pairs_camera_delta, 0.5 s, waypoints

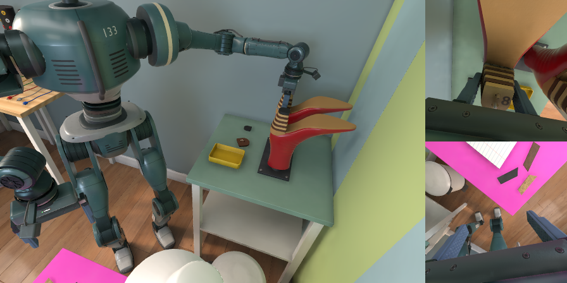R -353 208 562, -3 77 64, -84 32 -43, 110. L 298 -156 974, -3 76 65, -35 60 -72, 54. Base. Camera 731, 3 -77 -64

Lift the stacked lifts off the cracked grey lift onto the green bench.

L: position x=+1 y=-35 z=-30 grip=-10 | base forward=+0 left=+0 turn_left=+0.0
